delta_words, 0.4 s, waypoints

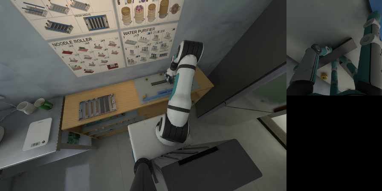R 286 808 691, 0 100 0, -95 0 -30, 30, tips 0 -24 147, 109 -36 133, 13 19 147, -13 19 147, -109 -36 133. Base. Camera 1631, 0 86 51, 100 0 0

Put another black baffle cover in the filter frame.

R right 1 up 2 near 1 tipaway 0 close 17t500513494i493502506m494491495r505492496l507502506 B500500500
